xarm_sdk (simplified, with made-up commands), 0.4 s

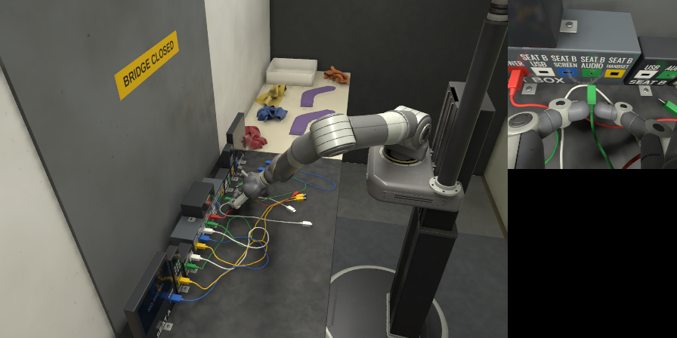R 662 78 50, 73 -3 -68, -1 -100 3, 5, tips 0 -16 160, 30 126 156, 0 12 162, -30 127 155. Camera 225 1206 1047, 24 -78 -58, -96 -27 -3
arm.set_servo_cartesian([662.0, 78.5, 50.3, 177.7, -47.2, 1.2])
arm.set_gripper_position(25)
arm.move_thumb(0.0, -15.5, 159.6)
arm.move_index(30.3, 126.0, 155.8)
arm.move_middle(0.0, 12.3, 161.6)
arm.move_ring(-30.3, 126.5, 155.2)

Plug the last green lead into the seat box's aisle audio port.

arm.set_servo_cartesian([670.0, 78.2, 50.4, 178.0, -47.1, 1.0])
arm.set_gripper_position(0)
arm.move_thumb(0.0, 7.2, 143.3)
arm.move_index(30.3, 126.2, 155.6)
arm.move_middle(0.0, -22.4, 134.4)
arm.move_ring(-30.3, 126.2, 155.5)
